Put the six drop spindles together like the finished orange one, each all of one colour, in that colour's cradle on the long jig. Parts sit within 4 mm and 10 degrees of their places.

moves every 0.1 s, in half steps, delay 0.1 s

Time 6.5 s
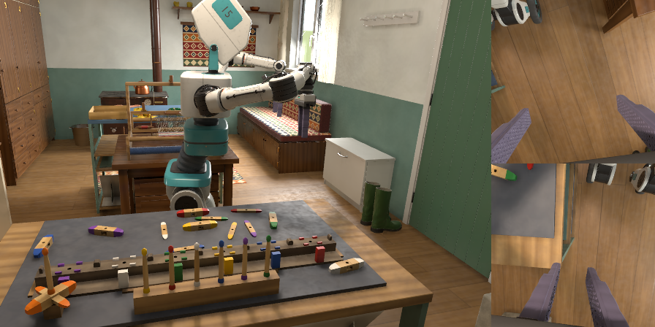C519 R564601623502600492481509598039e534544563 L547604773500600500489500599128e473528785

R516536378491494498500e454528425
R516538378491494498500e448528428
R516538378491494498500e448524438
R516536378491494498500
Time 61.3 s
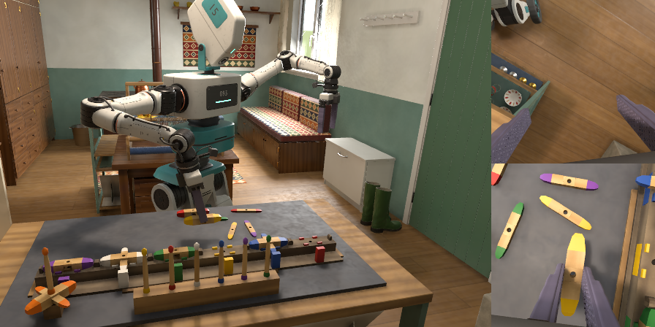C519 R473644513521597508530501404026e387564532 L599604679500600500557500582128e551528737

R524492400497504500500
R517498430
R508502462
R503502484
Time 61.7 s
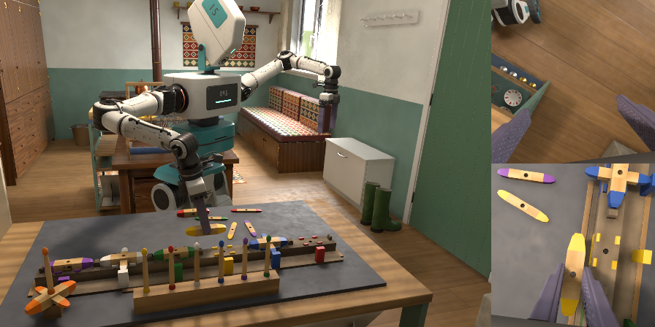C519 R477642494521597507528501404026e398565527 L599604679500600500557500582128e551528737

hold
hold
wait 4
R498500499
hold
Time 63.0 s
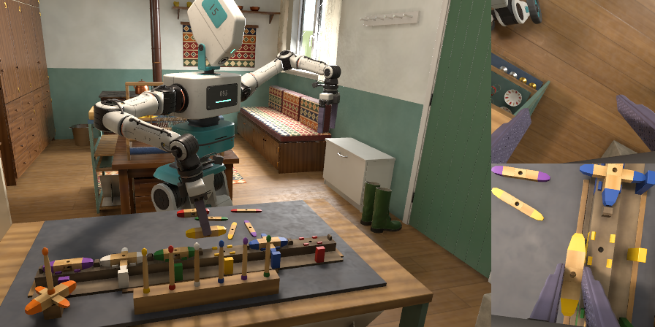C519 R478643492521597506527500404026e400565526 L599604679500600500557500582128e551528737

R560514462500502500500
R551522470
R531530482
R513528490
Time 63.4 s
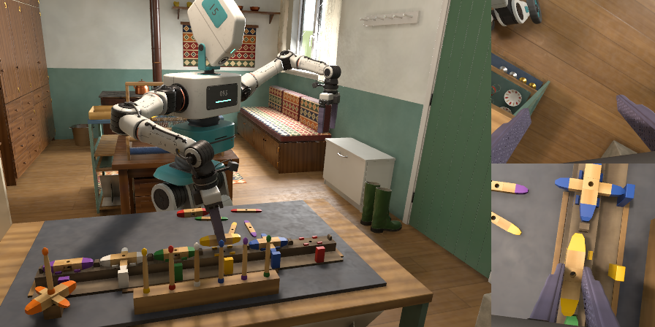C519 R490646486521597507527501404026e414567523 L599604679500600500557500582128e551528737

R504522495
R500512500
hold
hold
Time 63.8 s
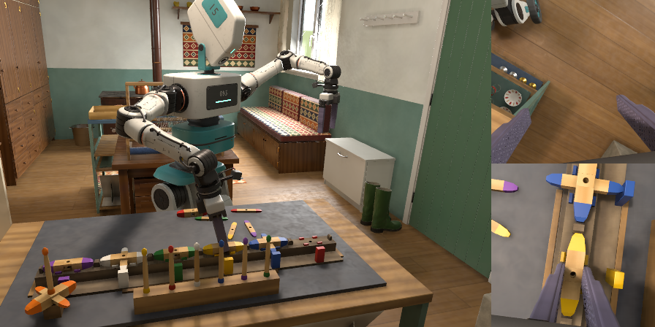C519 R491651484522597506527500404026e417569523 L599604679500600500557500582128e551528737

hold
R498500499500500500514
hold
R500500500
hold
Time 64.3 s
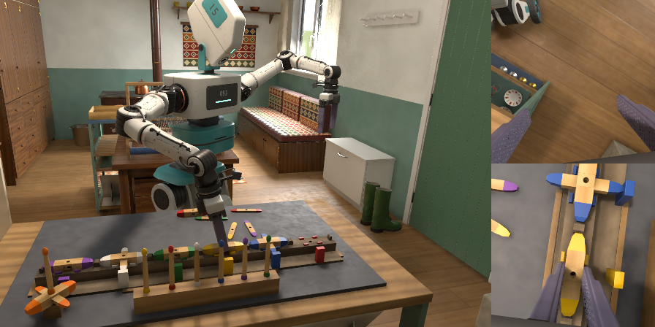C519 R491651484522597506527500404026e417569523 L599604679500600500557500582128e551528737

hold
hold
R500490500
R500474500
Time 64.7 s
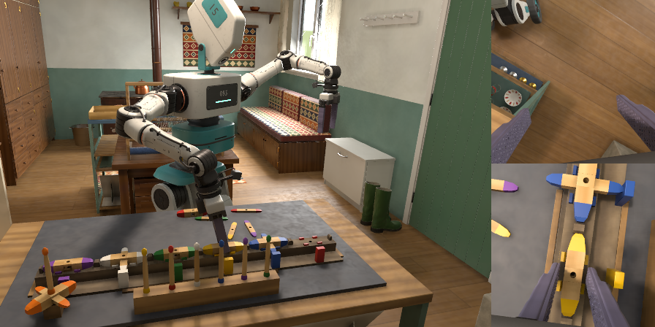C519 R491651485522597506527500404040e417569523 L599604679500600500557500582128e551528737

R501460506499496502500
R502456517499488504500
R504468539498474509500e505478497
R506490565493458515500e508484499
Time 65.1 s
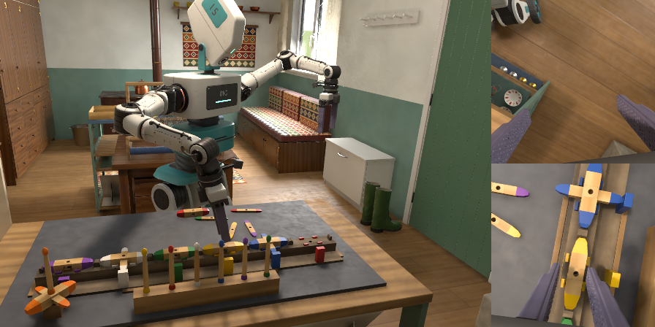C519 R491642487519598507533500406040e416566523 L599604679500600500557500582128e551528737

R510506584490446518500e514494499
R510512594489438519500e523496498
R509512596485436518500
R510512597482436516500
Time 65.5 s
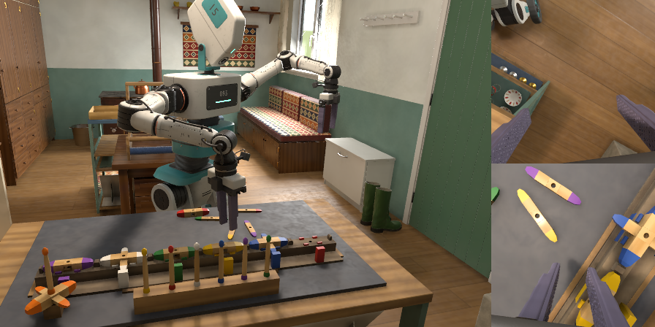C519 R494643506504600503569500428040e419564523 L599604679500600500557500582128e551528737

R509514599483436514500
R510514597483436511500
R509516589482442509500
R507520573485452506500e536500501
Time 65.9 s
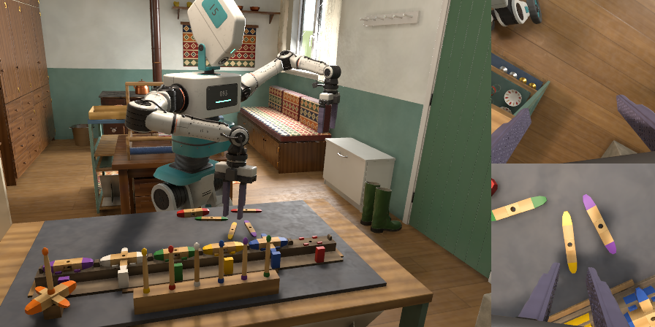C519 R496646527496599487595500469040e425564522 L599604679500600500557500582128e551528737

R505526551490466502500
R502534525494482501500
R501532508
hold
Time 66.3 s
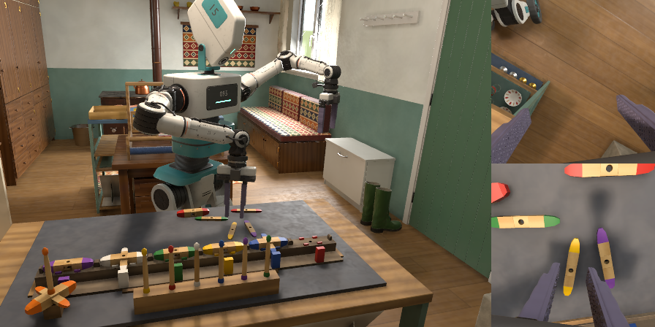C519 R497653536498598479599500490040e431565523 L599604679500600500557500582128e551528737

hold
R500500500
hold
R499510504
R498524512
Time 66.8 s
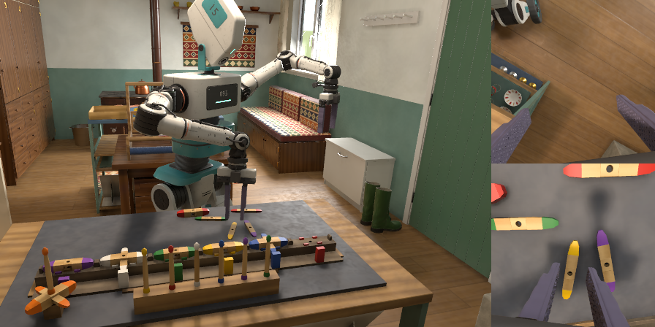C519 R497654536498598479599500490040e432566523 L599604679500600500557500582128e551528737

R497534513500502500500
R498538509
R499530504
R500514500
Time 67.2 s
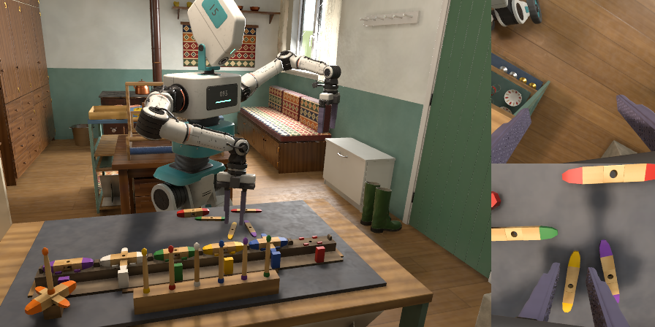C519 R496661539497598480599500489040e434570523 L599604679500600500557500582128e551528737

hold
R500500500
hold
R500500500500500500460
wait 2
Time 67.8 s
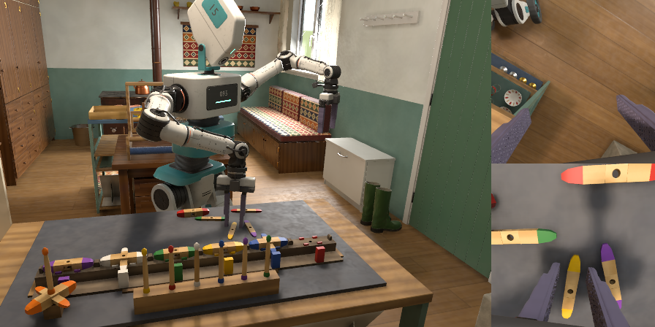C519 R496662538498598480599500489040e434570523 L599604679500600500557500582128e551528737

hold
hold
hold
R500490500
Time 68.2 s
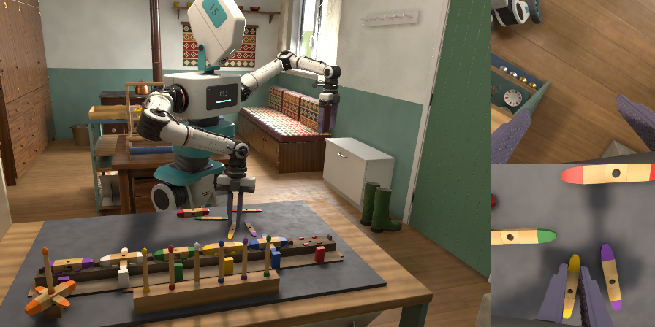C519 R496662538498598480599500489017e434570523 L599604679500600500557500582128e551528737

R500474500
R497456495500498500500e491474498
R490440487500494500500
R479444466500482500500
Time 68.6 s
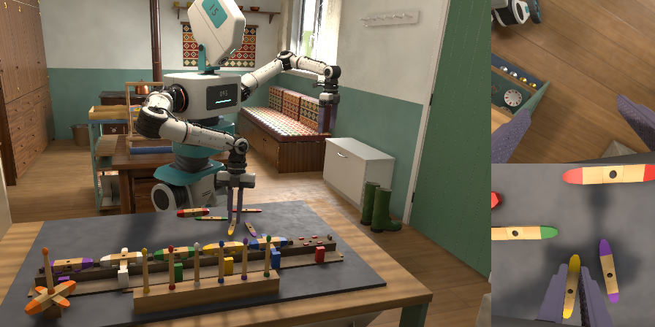C519 R496657538498598479599500489017e432567523 L599604679500600500557500582128e551528737

R459470437500468500500
R447494417500460500500
R444506408499458502500
R457510420499466502500
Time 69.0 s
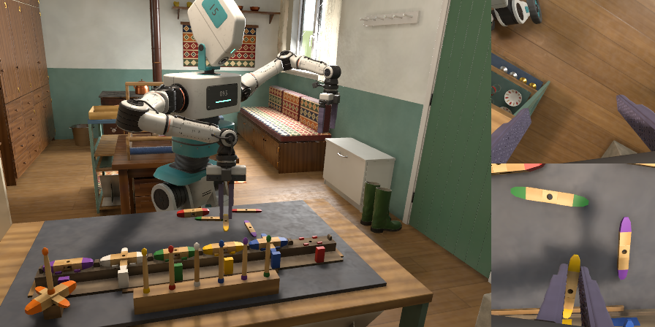C519 R488649526503598480599499510017e416564523 L599604679500600500557500582128e551528737

R482512443499480502500
R499508467
R503504487
hold
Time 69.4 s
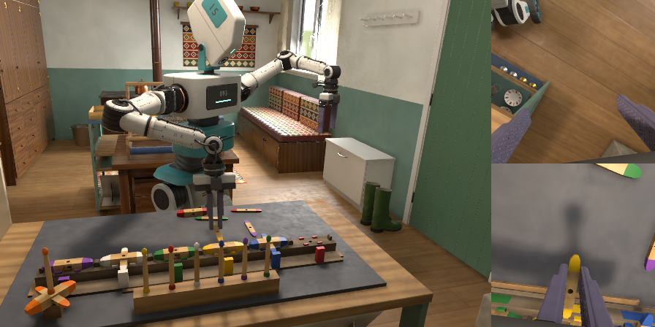C519 R483651512505598480596500527017e407565524 L599604679500600500557500582128e551528737

R500500500
hold
R501500493
R504500483501500498500
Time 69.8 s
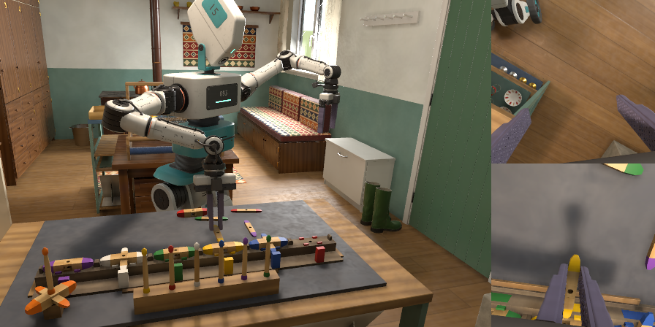C519 R483651512505598480596500527017e407565524 L599604679500600500557500582128e551528737

R509498471
R512498461e517494496
R516500453
R514500452
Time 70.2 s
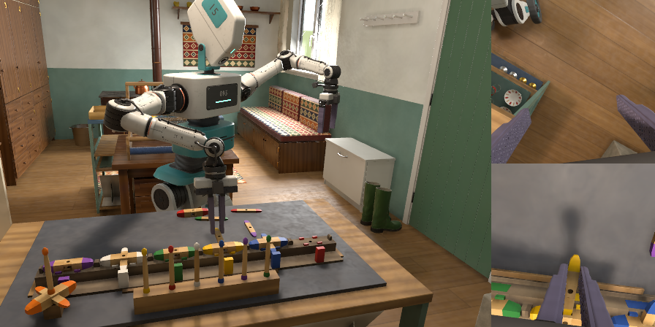C519 R485651504506598481596500527017e410564524 L599604679500600500557500582128e551528737

R514500452
R513500453
R512500461
R509500471
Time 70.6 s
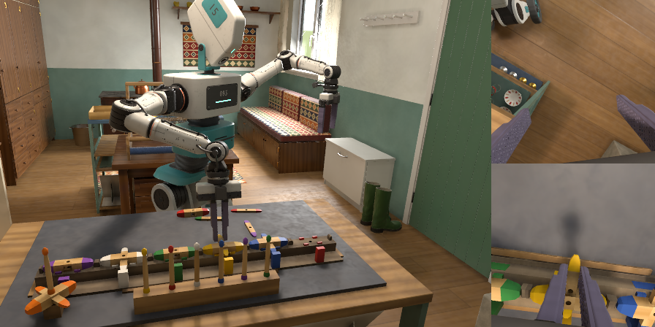C519 R488651495506598481596500527017e413564523 L599604679500600500557500582128e551528737

R504500483
hold
hold
hold
R500500500500500500523
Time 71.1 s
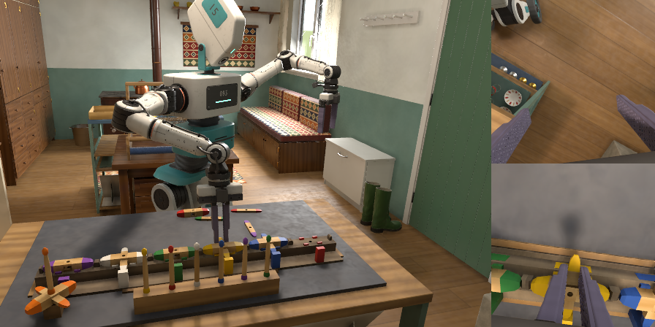C519 R489651492506598480596500527017e415564523 L599604679500600500557500582128e551528737

hold
hold
hold
hold
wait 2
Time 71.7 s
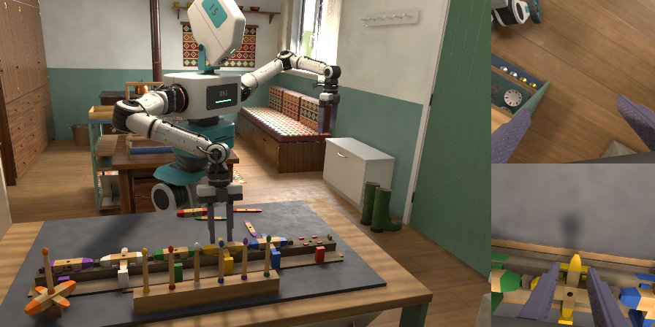C519 R489651492506598480596500527040e415564523 L599604679500600500557500582128e551528737

hold
R499490502
R499476504
R503466515
R507460532
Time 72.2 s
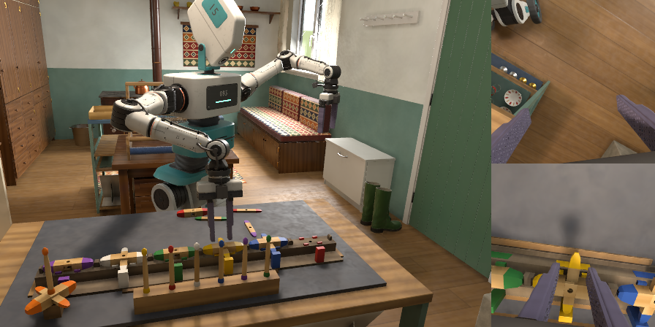C519 R489648492506598480596500527040e414564523 L599604679500600500557500582128e551528737

R518470554
R533492579e525490498
R546506601e542492496
R549512609500498500500e555498497
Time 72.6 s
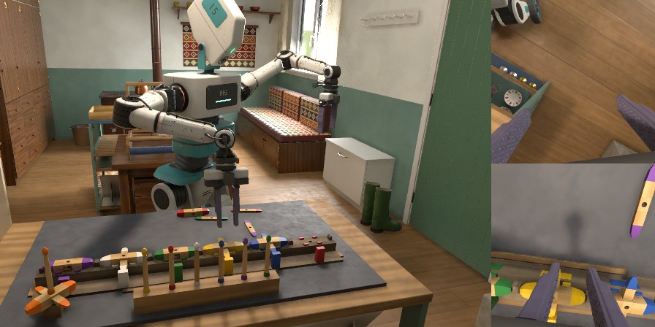C519 R494643506506598480596500527040e416562523 L599604679500600500557500582128e551528737

R550514612e564504499
R550512615502498501500e572506501
R545516605502498501500e576506506
R537522583
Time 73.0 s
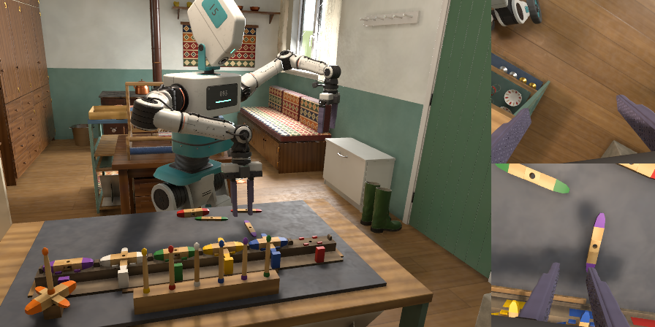C519 R506647534506598480596500528040e434562523 L599604679500600500557500582128e551528737

R525530557
R512534529
R504526508
R500514503
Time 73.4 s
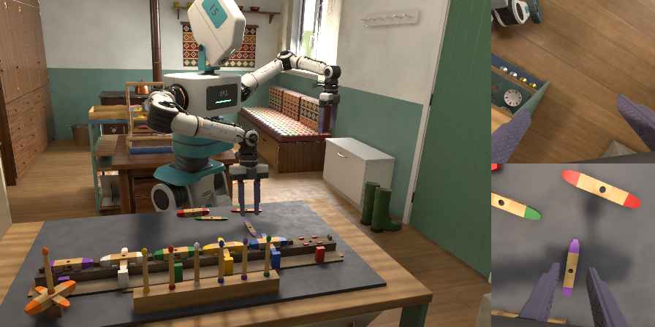C519 R510653542506598480596500529040e441565524 L599604679500600500557500582128e551528737

hold
hold
hold
R496514505
R491530511
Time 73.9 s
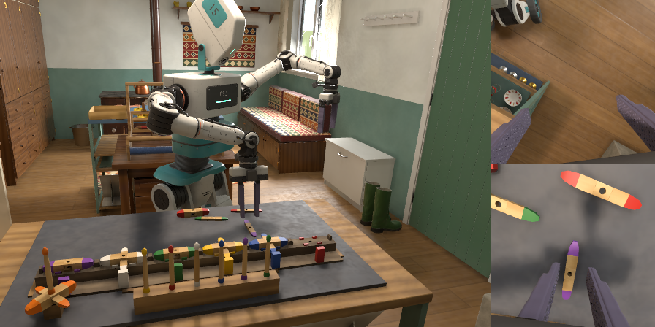C519 R510654542506598480596500529040e441566524 L599604679500600500557500582128e551528737

R492540509
R496536505
R499522502
hold
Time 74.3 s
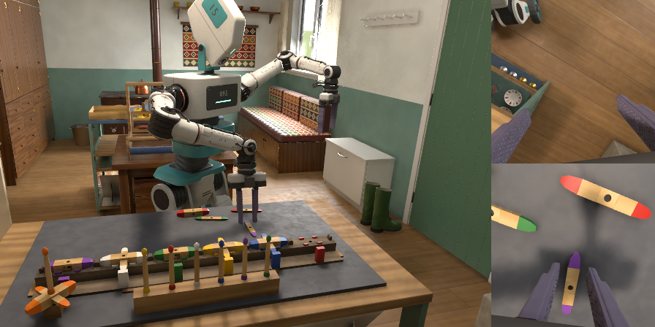C519 R508662543506598480596500529040e442570525 L599604679500600500557500582128e551528737

hold
hold
R500500500500500500460
hold
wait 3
